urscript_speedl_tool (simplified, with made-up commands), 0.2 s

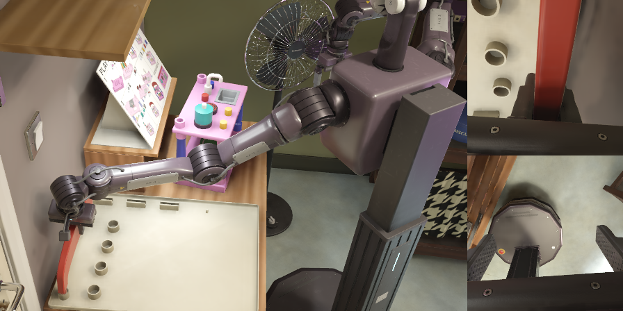R 403 975 1619, 0 100 0, 85 0 53, 110. L -353 1121 1021, -7 95 30, -100 -9 4, 18. Base. Camera 1995, 4 63 77, 100 -7 0

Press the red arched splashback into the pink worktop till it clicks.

right: speedl(in_tool([0.000, 0.000, 0.000, 0.00, 0.00, 0.00]), a=5)
right: rq_move(0)
left: speedl(in_tool([-0.028, -0.013, -0.073, 0.00, 0.00, 0.00]), a=5)
left: rq_move(237)
set_base([0.000, 0.000, 0.00])
